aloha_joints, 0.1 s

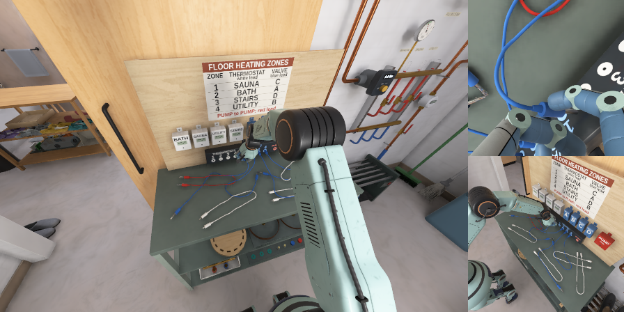R joints 7 38 84 12 31 -23, 649 -52 89, 37 5 -93, 92 11 37, 21, tips 0 28 100, 13 4 134, -13 4 133. Torso joints 277. Base. Camera 53 186 685, 72 -21 -66, -28 -96 0
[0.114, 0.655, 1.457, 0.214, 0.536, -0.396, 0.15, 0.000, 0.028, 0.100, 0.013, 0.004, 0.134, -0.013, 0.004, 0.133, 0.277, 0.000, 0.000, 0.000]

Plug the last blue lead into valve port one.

[0.118, 0.711, 1.409, 0.126, 0.517, -0.222, 0.04, 0.000, 0.028, 0.100, 0.003, 0.002, 0.129, -0.003, 0.002, 0.127, 0.277, 0.000, 0.000, 0.000]
